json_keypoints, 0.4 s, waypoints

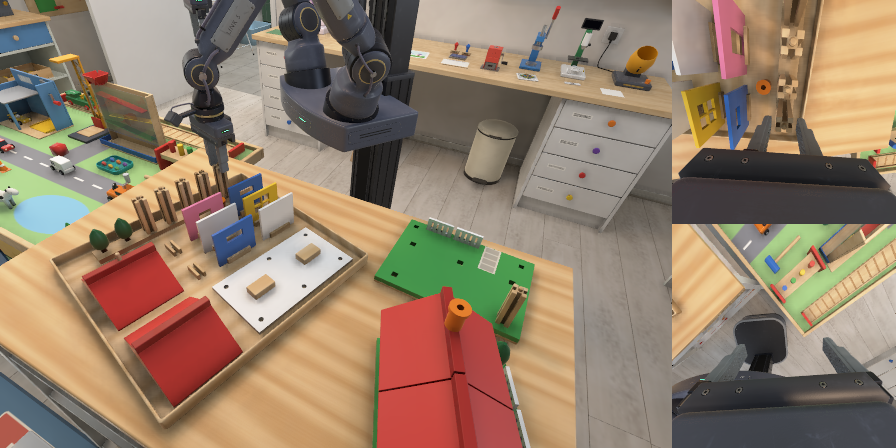R 373 -243 1049, 0 0 -100, 0 -100 0, 110. L 475 205 872, 0 0 -100, 31 -95 0, 35. Base. Camera 620 1011 1345, -40 -65 -65, -87 49 4
{"right": {"points": [373.7, -243.3, 1169.3, 373.5, -178.3, 1049.3, 373.5, -308.3, 1049.3]}, "left": {"points": [475.1, 204.7, 991.9, 483.8, 178.4, 871.9, 466.6, 230.8, 871.9]}, "base": [0.0, 0.0, 0.000]}

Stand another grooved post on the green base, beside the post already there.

{"right": {"points": [373.6, -243.1, 1169.3, 373.5, -178.1, 1049.3, 373.5, -308.1, 1049.3]}, "left": {"points": [475.0, 204.7, 973.9, 483.8, 178.4, 853.9, 466.6, 230.8, 853.9]}, "base": [0.2, -0.1, 0.000]}
